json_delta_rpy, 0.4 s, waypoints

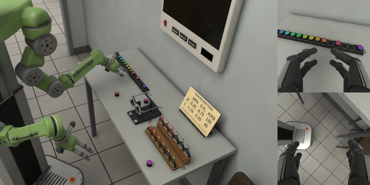R 383 -41 105, 4 31 -95, 99 12 9, 126, tips 18 -74 147, 18 74 147, -18 74 147, -18 -74 147. L 264 649 86, 30 64 -70, 90 -43 0, 36, tips 18 26 146, 18 -26 146, -18 -26 146, -18 25 147. Base. Camera 945 -613 1100, -31 70 -64, 91 42 3

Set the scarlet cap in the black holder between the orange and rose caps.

{"right": {"position": {"x": 0.0, "y": -0.2, "z": 0.1}}, "left": {"position": {"x": 36.2, "y": -101.1, "z": -5.2}, "rotation": {"roll": -1.6, "pitch": 0.7, "yaw": -25.8}, "thumb": {"thumb_x": 0.0, "thumb_y": 0.1, "thumb_z": 0.0}, "index": {"index_x": 0.0, "index_y": -0.1, "index_z": 0.0}, "middle": {"middle_x": 0.0, "middle_y": 0.3, "middle_z": 0.1}, "ring": {"ring_x": 0.0, "ring_y": -0.1, "ring_z": -0.2}}, "base": {"forward": -0.2, "left": 0.0, "turn_left": 0.0}}
